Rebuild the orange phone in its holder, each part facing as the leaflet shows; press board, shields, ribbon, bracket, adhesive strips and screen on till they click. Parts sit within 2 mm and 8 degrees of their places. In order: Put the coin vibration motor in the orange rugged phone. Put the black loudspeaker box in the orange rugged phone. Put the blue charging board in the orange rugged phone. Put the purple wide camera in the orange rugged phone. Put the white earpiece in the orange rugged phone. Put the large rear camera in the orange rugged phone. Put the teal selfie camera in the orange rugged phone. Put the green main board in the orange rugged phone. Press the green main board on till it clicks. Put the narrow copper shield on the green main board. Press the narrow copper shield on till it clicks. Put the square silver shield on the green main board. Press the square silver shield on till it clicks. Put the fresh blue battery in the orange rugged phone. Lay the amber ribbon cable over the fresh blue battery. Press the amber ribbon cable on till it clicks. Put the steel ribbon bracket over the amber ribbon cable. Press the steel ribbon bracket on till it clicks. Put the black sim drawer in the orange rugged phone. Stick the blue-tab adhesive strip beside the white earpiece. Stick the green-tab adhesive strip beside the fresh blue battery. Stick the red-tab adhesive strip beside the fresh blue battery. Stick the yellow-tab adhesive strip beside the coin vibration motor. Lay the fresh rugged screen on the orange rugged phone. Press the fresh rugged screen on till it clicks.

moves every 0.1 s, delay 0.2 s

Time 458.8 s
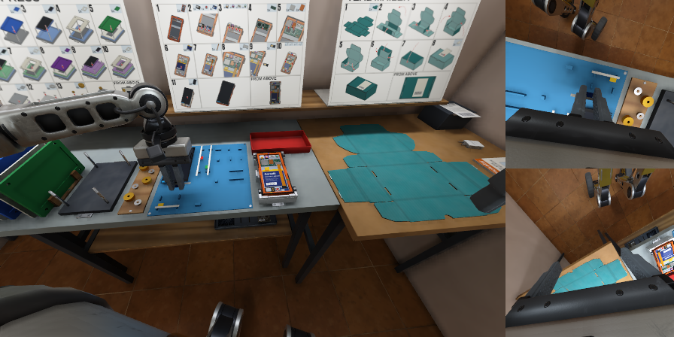C545 R579544275500600500403500525110e627515227 L452592324502598478401500490014e391537295 E515545

L546501525e541502528
L546500525
L545500524
L545500524
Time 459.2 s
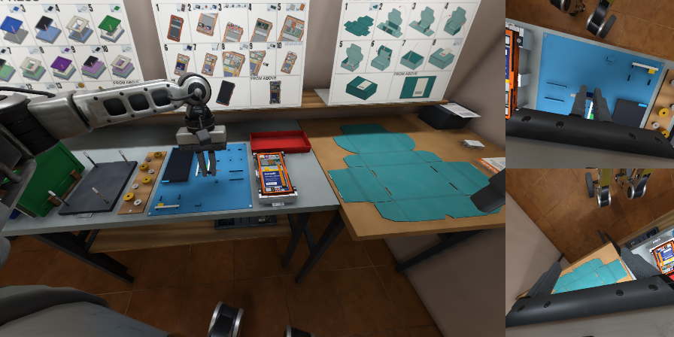C545 R579544275500600500403500525110e626515227 L472592335502598479400500491014e409539310 E515545

L545500525
L545500525
L543501524
L538501521
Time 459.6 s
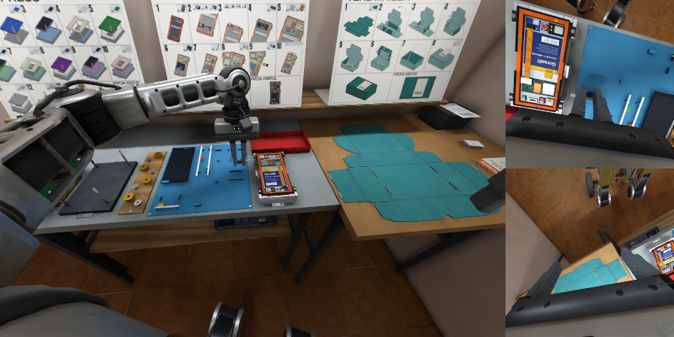C545 R579544275500600500403500525110e627515227 L492592346502598478400500491014e431539318 E515545

L531501518
L522503513
L513505509
L505504505
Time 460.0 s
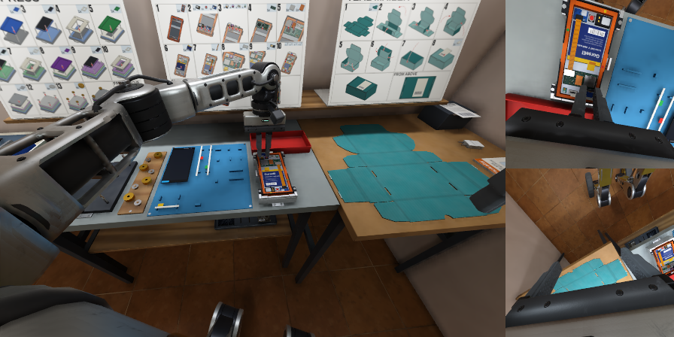C545 R579544275500600500403500525110e626515227 L509592355502598478400500491014e453538320 E515545

hold
hold
hold
hold
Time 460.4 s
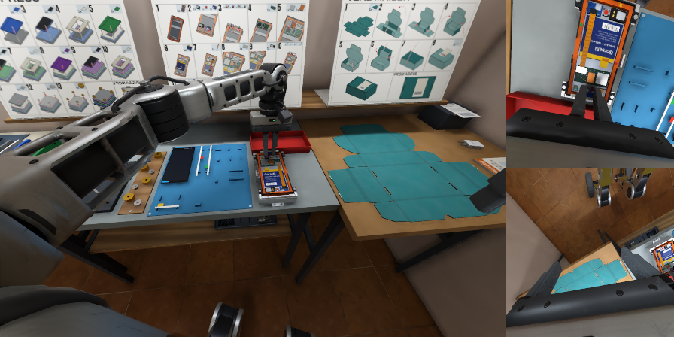C545 R579544275500600500403500525110e627515227 L513593357502598479400500491014e459538319 E515545

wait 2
L500502500500499499500
L500504499
L500504499
L500503500
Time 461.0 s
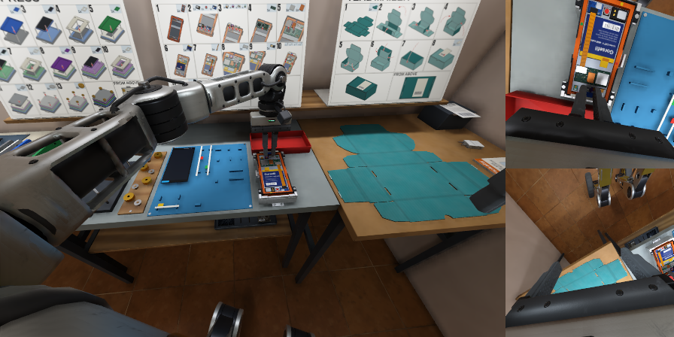C545 R579544275500600500403500525110e626515227 L512594357503598479401501490014e459538319 E515545

hold
hold
hold
L500500500500500500503
hold
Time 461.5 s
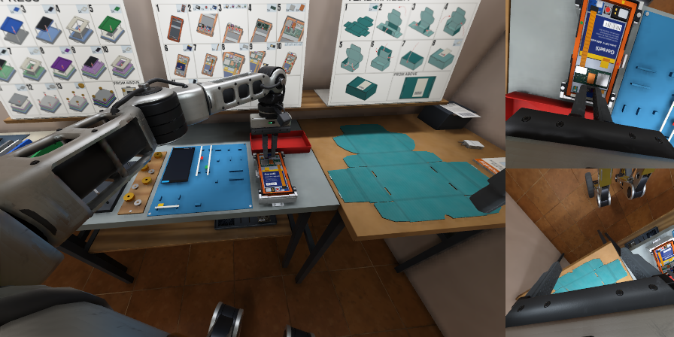C545 R579544275500600500403500525110e627515226 L512595357503598479401501490014e458539319 E515545

hold
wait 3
L500497500
L500494500501500500500
L500495502506500501500
